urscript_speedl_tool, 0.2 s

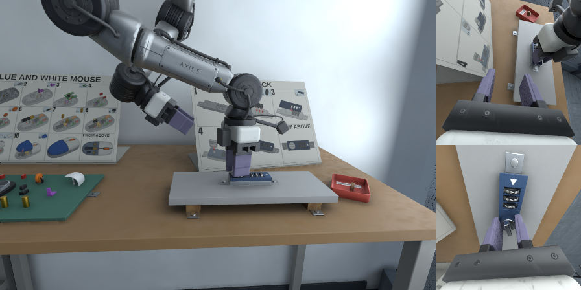R 51 201 548, 0 100 0, 36 0 -93, 26. L -77 121 648, 82 57 7, 8 0 -100, 48. Base. Camera 275, 1 26 97, 100 -3 0

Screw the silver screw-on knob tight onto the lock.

speedl(in_tool([-0.007, -0.001, 0.000, 0.00, 0.00, 0.00]), a=5) # right
rq_move(254) # right
speedl(in_tool([0.000, 0.000, 0.000, 0.00, 0.00, 0.00]), a=5) # left
rq_move(125) # left
set_base([0.000, 0.000, 0.00])
